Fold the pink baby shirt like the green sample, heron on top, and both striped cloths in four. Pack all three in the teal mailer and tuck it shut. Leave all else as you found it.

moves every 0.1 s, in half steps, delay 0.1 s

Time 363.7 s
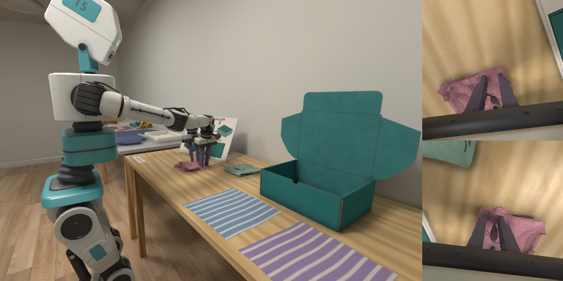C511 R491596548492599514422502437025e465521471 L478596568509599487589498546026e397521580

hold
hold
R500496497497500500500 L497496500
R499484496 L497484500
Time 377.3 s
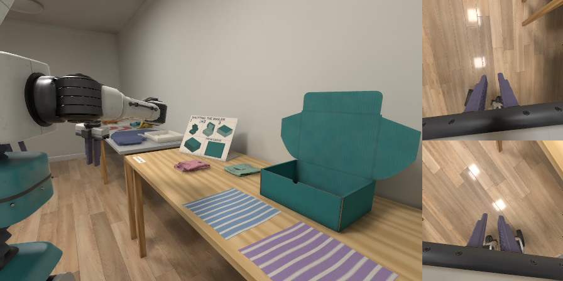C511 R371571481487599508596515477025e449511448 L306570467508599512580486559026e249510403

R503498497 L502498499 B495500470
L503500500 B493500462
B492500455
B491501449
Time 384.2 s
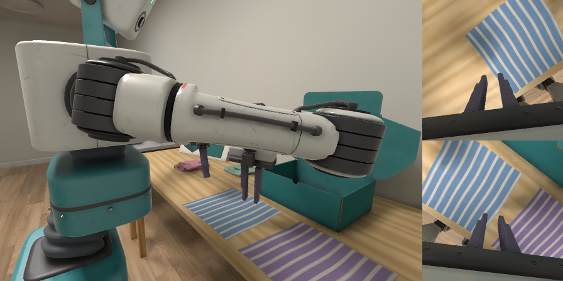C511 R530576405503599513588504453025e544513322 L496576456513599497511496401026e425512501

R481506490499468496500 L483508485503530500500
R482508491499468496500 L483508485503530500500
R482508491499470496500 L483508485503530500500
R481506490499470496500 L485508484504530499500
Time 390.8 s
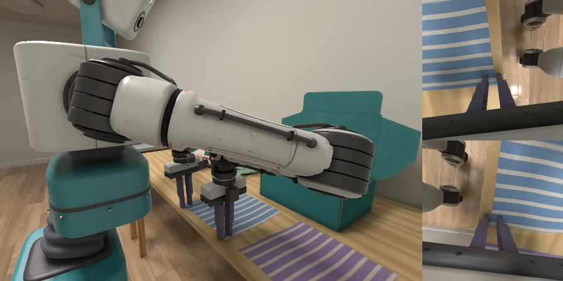C511 R510598392502600505582495557016e542520322 L477598438506600500420504440016e429521497

R511502507502500499493 L508502506500500500494
R508504506 L508502506
R505504503502500499497 L505504503500500500497
L505504503
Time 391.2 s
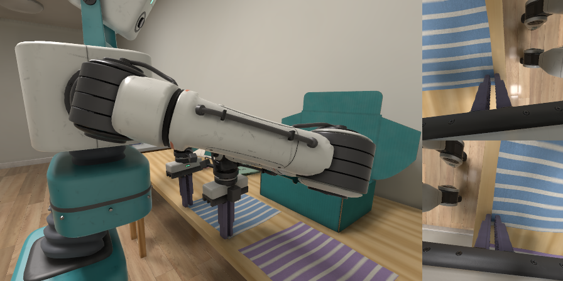C511 R512598393503600506582494557003e542520322 L478598439505600500420504440009e429520497

R504504502 L504504505502500499497
R505504503 L504504505
R505504503 L504504505
R505504503 L504504505
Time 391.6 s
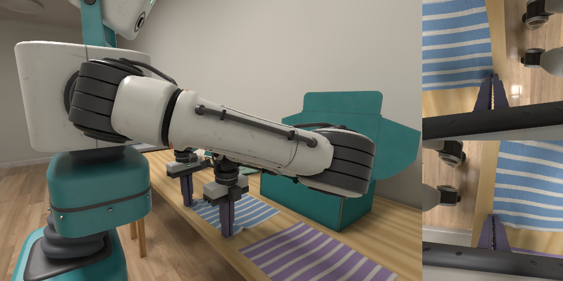C511 R512598393503600506582494557003e542520322 L479598439506600500420505440005e429520497

L504504505
R504506502 L504504505500500500490
hold
R503504500
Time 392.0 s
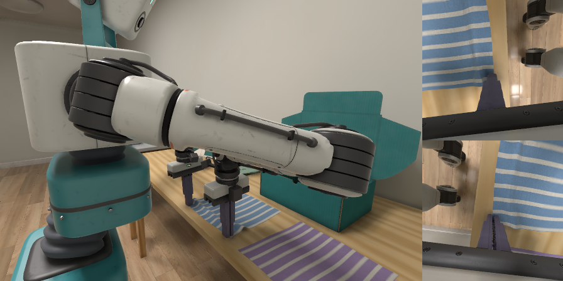C511 R512598393503600506582494557003e542520322 L480598439506600500420505440000e429520497

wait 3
R501500502498500501500 L500500500498500501500
R503498500497500503500 L500496500
R503492500496500501495 L501492502498500504500
R501486502494500502508 L503488500499500506510
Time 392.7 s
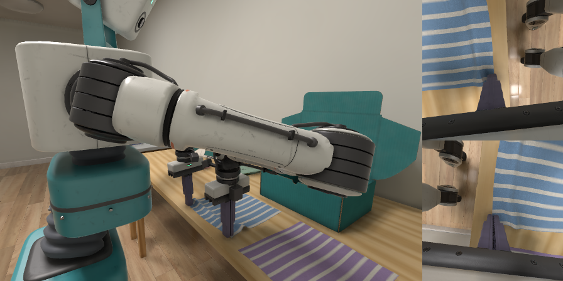C511 R513598393502600504582496557002e542519323 L480598440505600499420504440000e429520497

R504486505494500502500 L504486502499500506500
R507490505496500501520 L505488503501500504522
R505492503496500501500 L507492505500500503500
R505494503 L505496503500500503500
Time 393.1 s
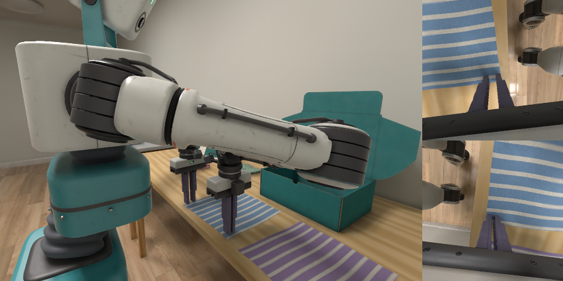C511 R514595394500600501582499557022e543518326 L481595440501600499420500440022e431518497

hold
hold
hold
R500502500
L499502498
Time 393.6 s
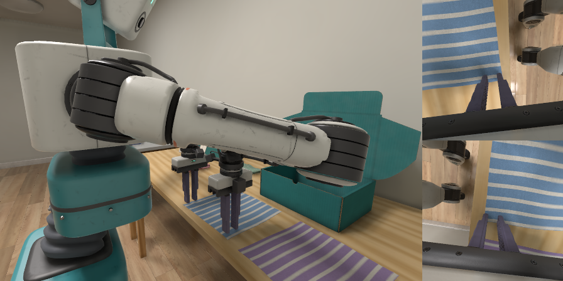C511 R514595395500600500582500557022e543518326 L481595440500600499420500440022e432518497

R499506498500498500500 L497506497
R497508500 L496508495502500499500
R497510500501498502500 L496508495
R497510500 L497510497
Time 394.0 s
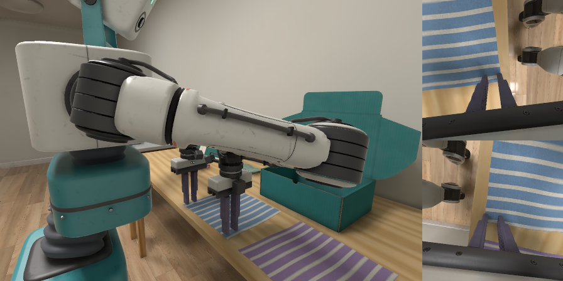C511 R514596394500600500581500559022e542518326 L480596440501600500420500440022e432519497

R499512498500500500500 L499512498
R500512500 L500512500
R500510500 L500512500
R500508500 L500510500
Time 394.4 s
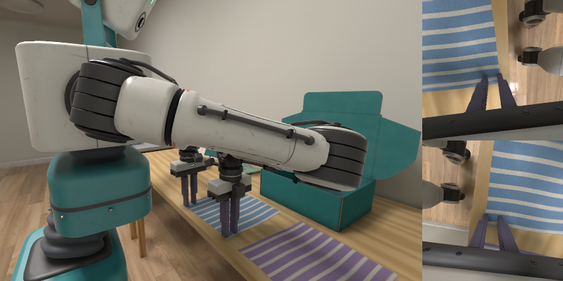C511 R514598394500600500581500559022e542519326 L480598439501600500420501440022e432520496

R500500500 L500500500
hold
hold
hold
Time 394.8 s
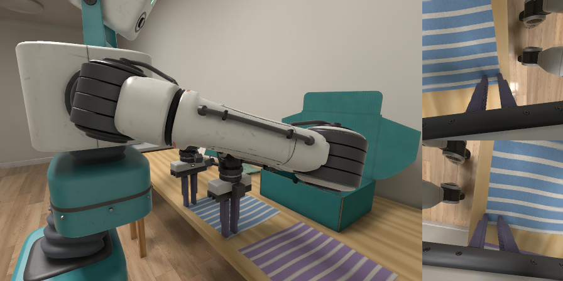C511 R514598394500600500581500559022e542520326 L480598439500600500420500440022e432520496

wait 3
R500502500 L500502500
R500504500
R500506500 L500504500
hold
hold
R500506500500500500494 L500506500501500502495
R501506502 L501504502
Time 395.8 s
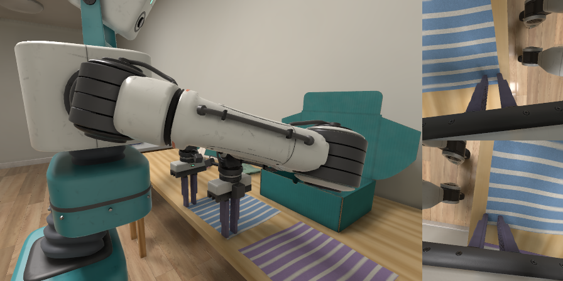C511 R514598394500600500581500559022e542520326 L480598439500600500420500440022e432520496

R504504502500500500490 L503504503500500500490
hold
R504506502500500500497 L504504505500500500497
R505506503 L505504503
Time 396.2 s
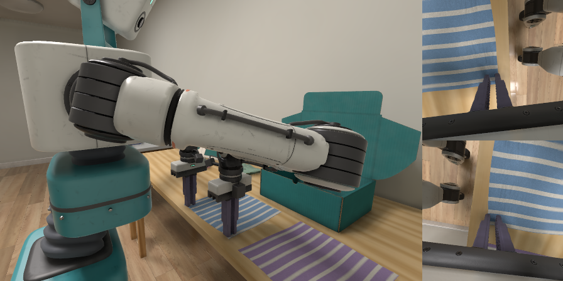C511 R514598395500600500581500559011e542520326 L481598440500600500420500440010e432520496

R505506503500500500497 L505504503500500500497
R505504503
R505504503500500500497 L504506505500500500497
L504504505
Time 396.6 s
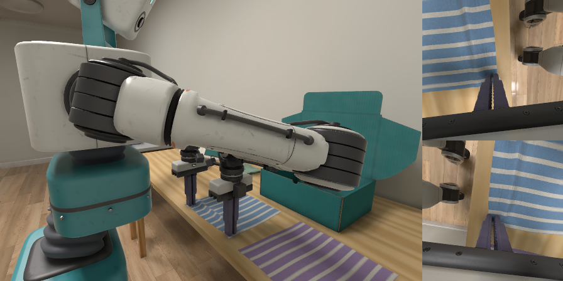C511 R515598395500600500581500559000e542519326 L481598440500600500420500440000e433520496

R504506502 L504504505
R505506503 L504504505
L504506505
hold
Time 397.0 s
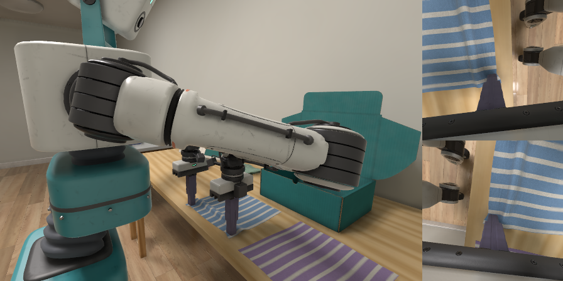C511 R515598396500600500581500559000e542519326 L482598441500600500420500440000e433520496

L501504502
L501504502
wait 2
R503500500 L501500502
R503496500500500500508 L501494502500500500508
R504490502 L503490500
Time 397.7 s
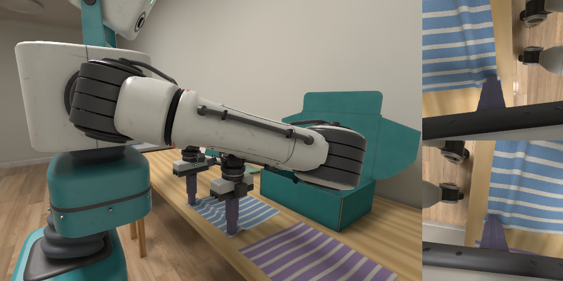C511 R516598396500600500581500559000e542519326 L482598441500600500420500440000e433520496

R504486502500500500540 L503486500502500499540
R504488502500500500540 L504488502502500499540
R504492505500500500520 L505492503500500500540
R503496503 L505496503498500501540
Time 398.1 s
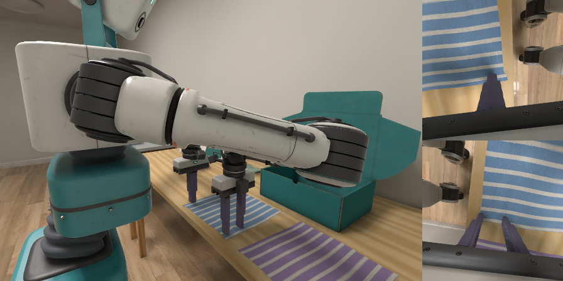C511 R517595396500600500581500559046e543518326 L483595441500600501420501440000e433518496

L501498502500500500540
L500500500500500500540
hold
hold
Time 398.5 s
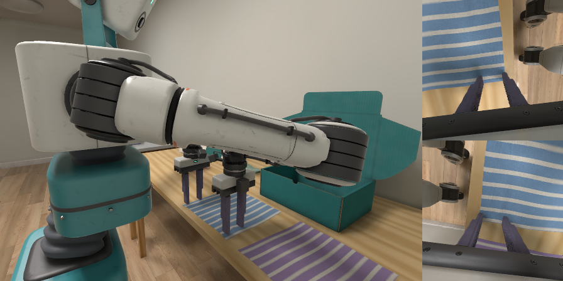C511 R517595396500600500581500559046e543518326 L483595441500600500420500440046e433518496

hold
R500502500 L499502498
R500504500 L499504498
R498508501 L500508500
R497510500 L500510500
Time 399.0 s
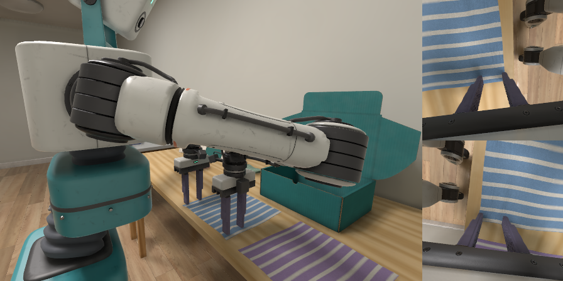C511 R517596396500600500581500559046e543518326 L483596441500600500420500440046e433519496

R497512500 L500512500
R499512498 L502512499
R499512498499498498500 L502510499
R499510498 L502510499
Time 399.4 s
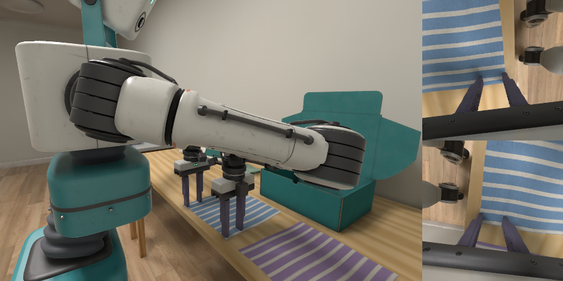C511 R516598396500600500581500559046e542519327 L483598441500600500420500440046e433520496

R500500500500500500500 L500500500
hold
hold
hold
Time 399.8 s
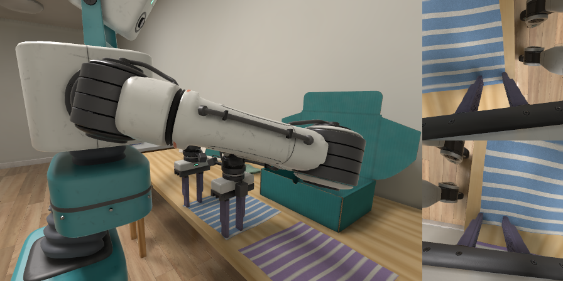C511 R516598396500600500581500559046e542519327 L483598441500600500420500440046e433520496

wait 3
R502502499 L500502500
R502504499 L500504500
R500506500
R500508500 L500506500
hold
R500506500500500500493 L500506500500500500493
hold
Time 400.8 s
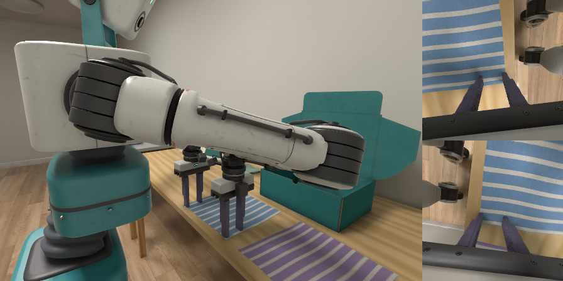C511 R516598396500600500581500559046e542519327 L483598441500600500420500440046e433520496

hold
R500506500500500500504 L500504500
hold
hold
R500506500500500500496 L501506502500500500497
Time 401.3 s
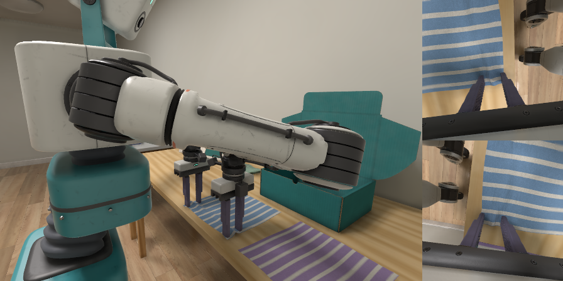C511 R516598396500600500581500559040e542519327 L483598441500600500420500440039e433520496

hold
hold
L500504500
hold
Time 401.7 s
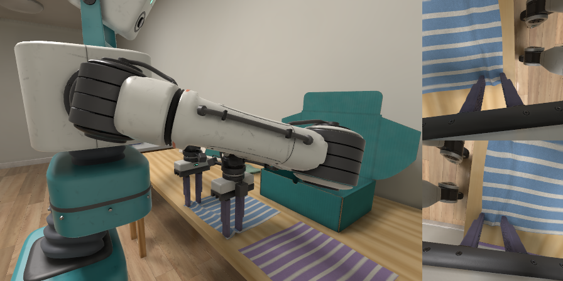C511 R516598396500600500581500559036e542519327 L483598441500600500420500440036e433520496

hold
R502506499500500500495 L500506500500500500494
hold
hold
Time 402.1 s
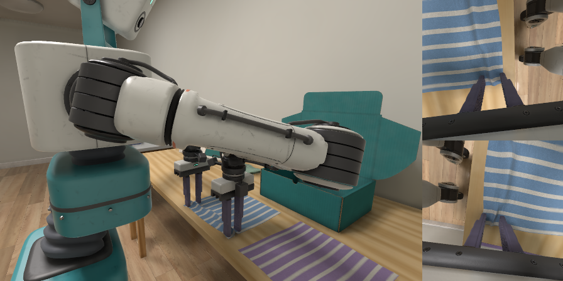C511 R516598396500600500581500559031e542519327 L483598441500600500420500440036e433520496

L500504500
hold
hold
R500506500500500500495 L501506502500500500496
hold
